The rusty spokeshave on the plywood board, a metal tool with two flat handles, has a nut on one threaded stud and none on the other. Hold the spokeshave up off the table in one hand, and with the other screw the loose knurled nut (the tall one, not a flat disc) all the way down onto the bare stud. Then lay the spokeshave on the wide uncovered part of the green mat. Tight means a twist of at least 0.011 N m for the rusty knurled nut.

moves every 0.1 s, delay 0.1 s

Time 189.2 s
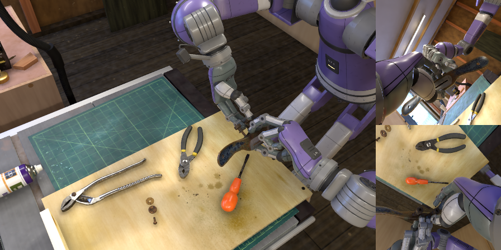C549 R532638377561529426474595516021t515529624i524565625m507565625r490541566e504632477 L537640364430556545521576439025t515471624i524431625m506430625r490457555e629668354

R500501501467484541500
R500501501467484541500
R500501500467485540500e500523531
R500501501473488532500
R500501501486494516500
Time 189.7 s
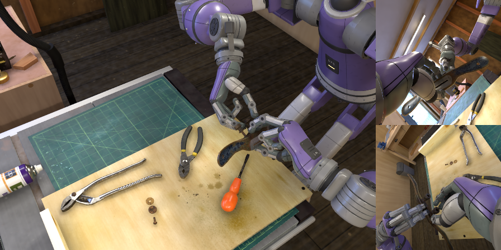C549 R532639377561529427423543452021t515529624i524565625m507565625r490541566e502642493 L537640364430556545521576439025t515471624i524431625m506430625r490457555e629669354

Lt501478493
hold
hold
hold
R500499499501499501500t500503500i500498500m500498500
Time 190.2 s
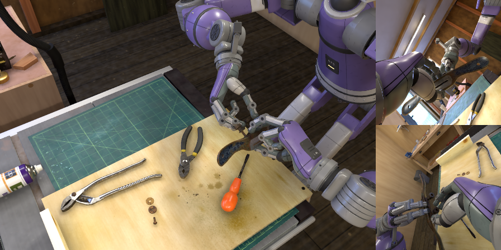C549 R532639377561528426422533447021t515529624i524565625m507565625r490541566e503643494 L537640364430556545521576439025t515471624i524432624m506430625r490457555e629669354

R500498498502499501500t500505500i500496500m500495500
R500499498502499501500
R500500500t500505500i500496500m500495500
Rt500504500i500496500m500495500
Rt500499500i500496500m500495500
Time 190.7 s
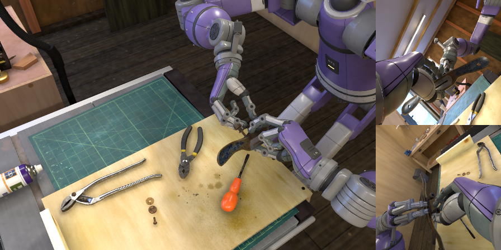C549 R532638377562531428422533447012t515533625i524561625m507560625r490541566e502642493 L537640364430556545521576439025t515471624i524432624m506430625r490457555e629669354

Ri500496500m500500499
R500500500502501497500i500495500
R500500500514507483500t500503499i499500500m500498499
R500499499526514468500t501507498i499499499m499495499r500500499
R501499499533517461500r500500497
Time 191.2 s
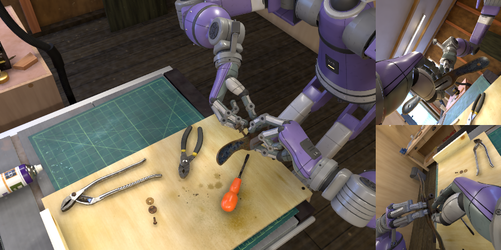C549 R532638377562530428424545453011t515532625i524557626m507558625r490541566e502640491 L537640364430556545521576439025t514471624i524432624m506430625r490457555e629669354

R501499500534517459500i500498499
R500499500534516460500t500506499m500497499r500500497
R500498499534516460500i499497499r500500497
R500498499534517459500
R500499499534517459500r500501498
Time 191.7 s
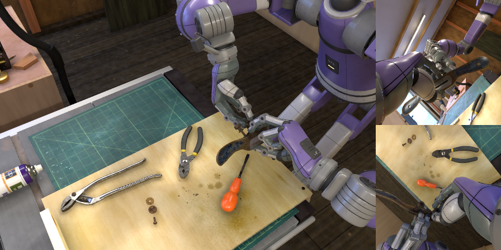C549 R532638376562531428483595526008t515534624i524558625m506557625r490541561e505629471 L537640364430556545521576439025t514471624i524432624m506430625r490457555e629669354

R500500499534517459500
R500500499533517460500e511499477
R500500499533517460500e509497481
R499499499533517460500
R499499499533518459500
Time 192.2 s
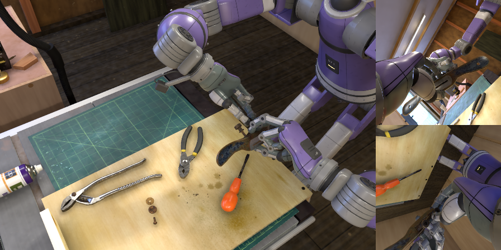C549 R532638376562531428551553567008t515534624i523558625m506557625r490542559e510628461 L537640364430556545521576439025t515471624i523432624m506430625r490457555e629668354

R500500499533517459500
R500501500533517460500
R500501500532517460500
R499501500533517459500t499505499m500496498r500500499
R499501500533517459500
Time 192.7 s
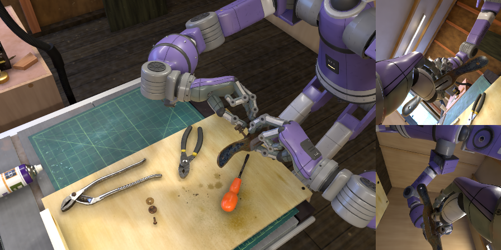C549 R532638376561531427578460549008t515534624i524558625m506557625r490542559e511640462 L537640363430556545521576439025t515471624i523432624m505430625r490457555e629668354

R500501500532517460500e494530541
R500501501532517459500
R500501501533517459500
R500501500533517460500
R500500500533518459500
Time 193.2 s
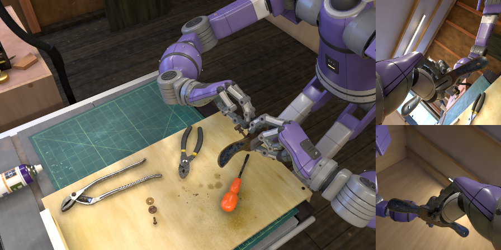C549 R532638376562531428528406483009t515534625i523558625m506557625r490542559e508655483 L537640364430556545521576439025t515471624i523432624m505430625r490457555e629668354

R500500500533518459500
R500500500533518459500
R500500500532517460500t499506498i500498500
R500500500534518459500
R500500500534518459500
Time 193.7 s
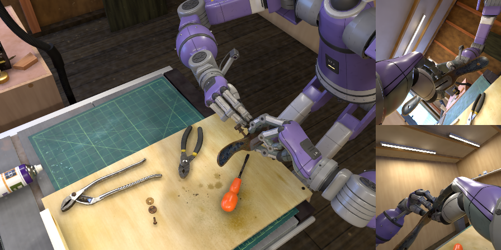C549 R532638376563530428451443434009t514533625i523557625m506557625r490542559e504647499 L537640364430556545521576439025t515471624i524432624m506430625r490457555e629668354

R500500500534517460500
R500500500534517460500
R500500500535517460500e500448482
R500500500535517460500
R500499500535517459500
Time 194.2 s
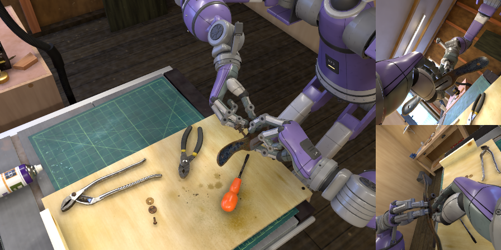C549 R532638376562530427422536449009t514533625i524557626m506557625r490542559e500621496 L537640364430556545521576439025t515471624i524432624m506430625r490457555e629668354

R501499500534516459500
R501499500534516459500e506485471 Le500501500
R501499499533516460500
R501498499533516460500e508494468 Le501500500
R501498499531515461500
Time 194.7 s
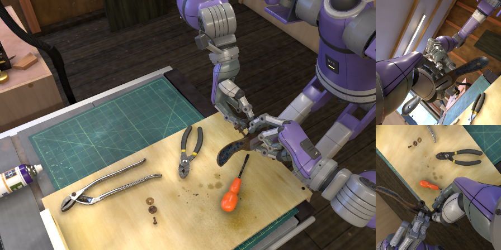C549 R532638376561531427469594514009t514534625i524557626m506557625r490542559e503611482 L537640364430556545521576439025t515471624i524432624m506430625r490457555e629669354

R500499499519509476500
R500500500507503491500
hold
hold
Rt501504499i500498499
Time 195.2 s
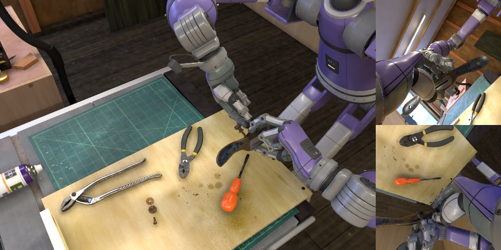C549 R532638376562531428508589544008t514534624i524558626m506557625r490542559e506611473 L537640364430556545521576439025t515471624i524432624m506430625r490457555e629668354

Rt500501500i500499500m500499500
R500499500t500499500i500501500m500501500
Ri500501500m500501500
Rt500498500i500502500m500502500
Rt500497500i499502500m500502500
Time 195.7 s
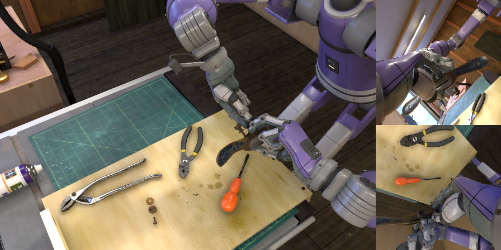C549 R532638376562530428507589544011t514533624i524559626m506559626r490542559e506611473 L537640364430556545521576439025t515471624i524432624m506430625r490457555e629668354

Rt500495500i500507500m500506500r500500501
Rt500497500i499506499m500506499r500499504
Rt501498500m500504500r500499505
Rt501500500i500501500m500501500r500499505
R500501500498499503500i500499500
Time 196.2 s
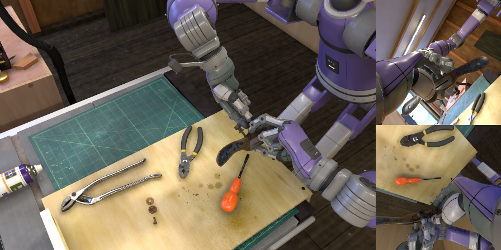C549 R532638376562530428507589544022t514529625i523566625m506566625r490540563e506611473 L537640364430556545521576439025t515471624i524432624m506430625r490457555e629668354

R500501500487494517500m500499500r500500502
R500500500474487533500
R501499501468484541500r500500501e494492532
R500500501467483541500
R500500501467482541500
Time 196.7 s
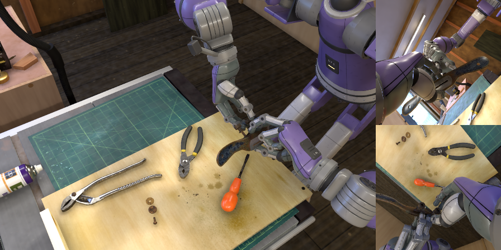C549 R532638376561532427465593511021t515529625i523565625m506565625r490540566e504609482 L537640364430556545521576439025t515471624i524432624m506430625r490457555e629669354

R499500501466482542500
R500500501466483541500
R501501501466482541500
R501501500466482541500e497543519
R500501500468483538500
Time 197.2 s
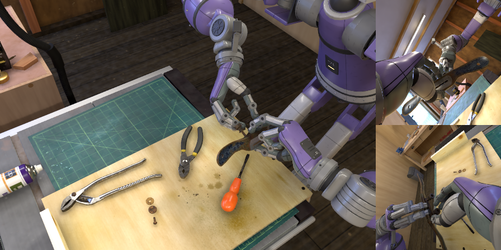C549 R532638376561532428421522443021t515529625i523565625m506565625r490540566e500623497 L537640364430556545521576439025t515471624i524432624m506430625r490457555e629669354

R500501501479490524500
R498502501492497509500
hold
R499501499
Rt500503500i500498500m500497500
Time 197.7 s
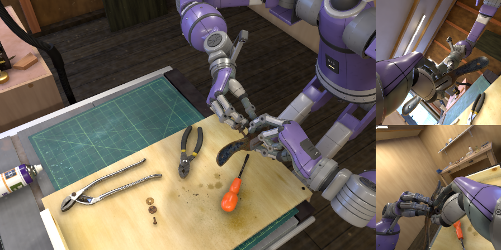C549 R532638376561532428429483432021t515529625i523565625m506565625r490540566e501632500 L537640364430556545521576439025t515471624i524432624m506430625r490457555e629668354

Rt500505500i500496500m500495500
Rt500505500i500496500m500495500
Rt500505500i500496500m500494500
Rt500500499i500496500m500495500
Ri500495500m500494499 Lt501476492i499509498m500514494
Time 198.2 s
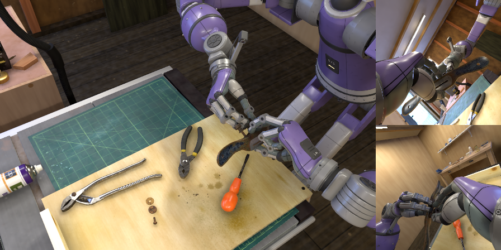C549 R532638376561532428428483432011t515533625i523560625m506558626r490540566e501632500 L537640364430556545521576439025t515471624i524432624m506430625r490457555e629668354

Ri500495500m500500499
Ri500495500
Rt500502500i500499500m500498500
Rt501505499i499499499m500495499r500500498
R501500500502501497500m500496499r500500497
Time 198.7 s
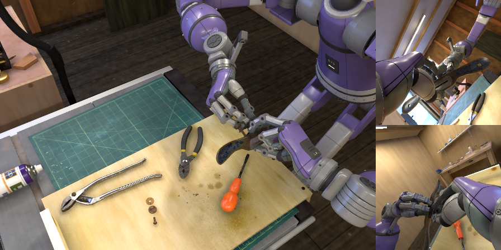C549 R532638376561532427428484432010t515531624i524556626m506557626r490540566e501632499 L537640364430556545521576439025t514471624i524432625m506429625r490457555e629668354

R501499500514508483500t501506499i500498499r500500497
R501499500527515468500t500505499r500500497e499451488
R501499500533518461500m500497499r500501498 Lt503477492
R500499500534518459500t501506498i499497499m499496498r500501498
R500499500534518458500m499495498r500501498
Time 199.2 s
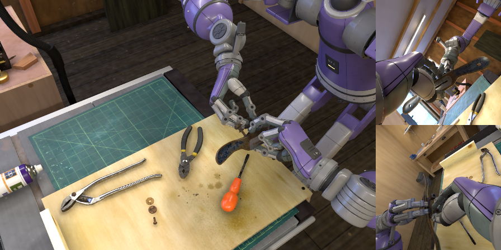C549 R532638376560532427421534449009t514532624i524556625m507556626r490541562e501617495 L537640364430556545521576439025t514471624i524432625m506430625r490457555e629668354

R500499500534518458500t502507498r500501498
R501499500533517459500t503507499e506489472
R501499500533517459500r500500499
R501498499534517458500t504506499
R501499499531516461500
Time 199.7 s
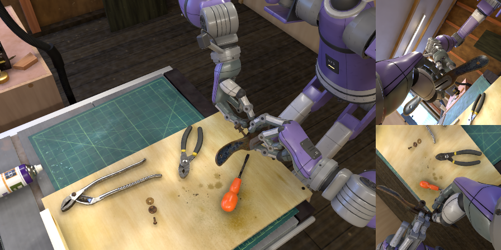C549 R532638376560532427475595521008t513533624i524555625m506557626r490542559e505608478 L537640364430556545521576439025t515471624i524432625m506429625r490457555e629668354

R501498499520510475500 L500500500
R500499499507504491500t502505499m500492497r500500499
R501499500t501504499i500499500m500493497
Rt500503499
Rt500502500m500495498r500500501
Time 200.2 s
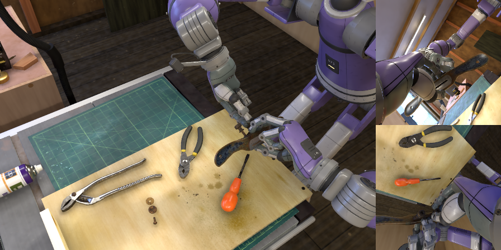C549 R533638376560532427507589546008t516534624i524555625m506558627r490542558e506610473 L538640364430555546521577439025t515471624i524432625m506430625r490457555e629668354

Rt500501500i500499500m500498500
Rt500499500i499500500m500501500r500500501
Ri499501500r500500499
Rt500498500i500502499m500501499r500500499
Rt500497500i500502499m500501499
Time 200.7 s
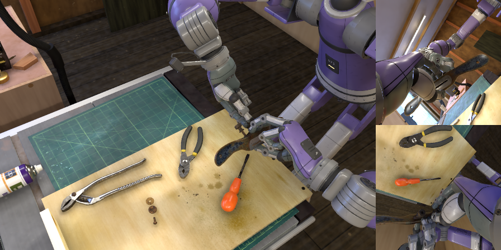C549 R533638376560532427507589545011t515533624i524557626m507561627r490542558e506610473 L538640364430555546521576439025t515471624i524432625m506429625r490457555e629668354

Rt500494500i500507499m500506499r500500501
R500500500t500496500i500508500m499507499r500499504
Rt500499500i499507500m500505499r500499506
Ri500503500m500500499r500499505
Ri500500501r500500504
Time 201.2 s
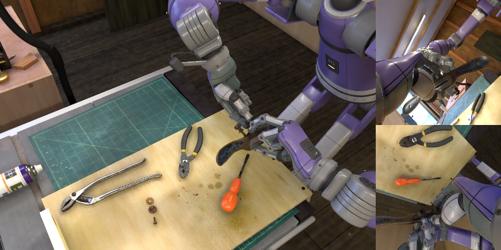C549 R533638376560532427507589545024t515528624i524567625m506568626r490541563e506610473 L537640364430556545521576439025t515471624i524432625m506429625r490457555e629668354

R498500502m500498500r500500502
R497499504i500498500e500495504
R494497508e498497508
R491494513e497497513
R485490520499500501500
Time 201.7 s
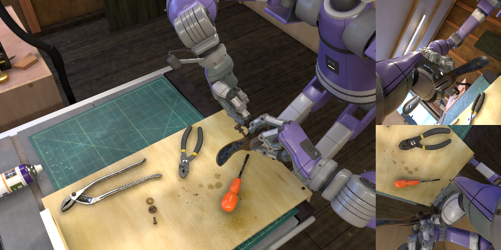C549 R530636379560532427507589545022t515529624i524565625m506565625r490541565e505608476 L537640364430555545521576439025t515471624i524432625m506429625r490457555e629668354

R481490527499501503500 L499502501
R477480535496503508500 L494500505500499499500
R476477543494504513500 L488504511499499497500
R475474547492505516500 L478508520498498494500
R475472548491505518500e505489558 L468511526498496492500
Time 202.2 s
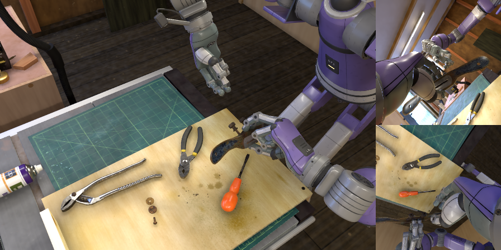C549 R517626398550535421494593537022t515529624i524565625m506565625r490541565e503604499 L532643368432560543526574438025t515471624i524432625m506429625r490457555e626669354

R474472549491506519500e509491557 L462514531498495491500
R474472548491506519500e512496554 L461513533497495490500
R476474546492506518500e514500549 L461514533497496490500
R478476542493505516500e515502543 L461514532497496491500
R484482531494504512500 L461514532497495491500
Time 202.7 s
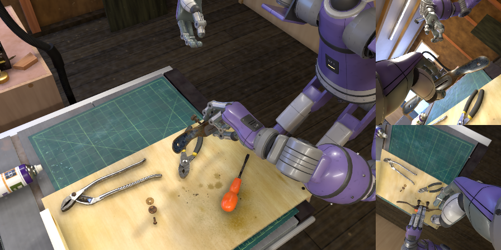C549 R503612423529534410465591523022t515529624i524565625m506565625r490541565e509603527 L511651385442573535544565438025t515471624i524432625m506429625r490457555e611666356

R490489519496503508500 L461513532497495490500
R495495508 L460514532498495490500
L459515532498495491500
L461515532497495491500
R500500500 L460516533497495490500
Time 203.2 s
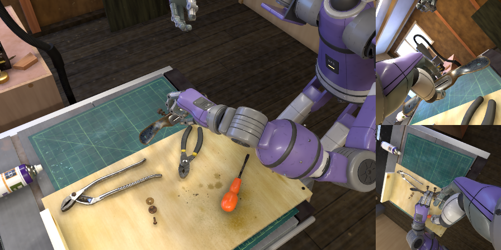C549 R500609428524532408460589521022t515529624i524565625m506565625r490541565e511604532 L490660401454585527560552439025t515471624i524432625m506429625r490457555e591662363

L461517531497495491500
L463520530497496491500
L465522529497496492500
L467522527498496493500
L476516519498497495500
